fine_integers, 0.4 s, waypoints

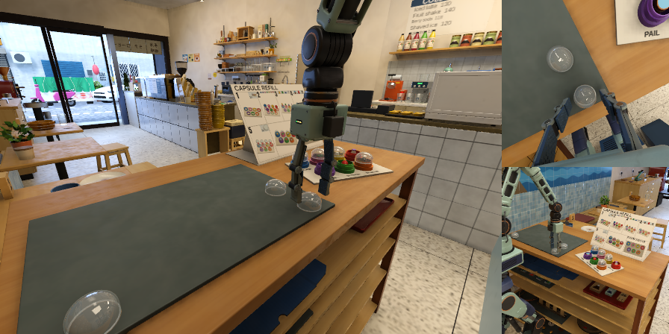R 383 -102 50, 0 0 -100, -26 -96 0, 66. Base. Camera 135 304 272, 69 -63 -35, -67 -74 1
38300,-10236,5037,31103,-4161,-17,6634,0,0,0

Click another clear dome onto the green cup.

38312,-10152,3162,31107,-4147,34,6728,-18,-1,0
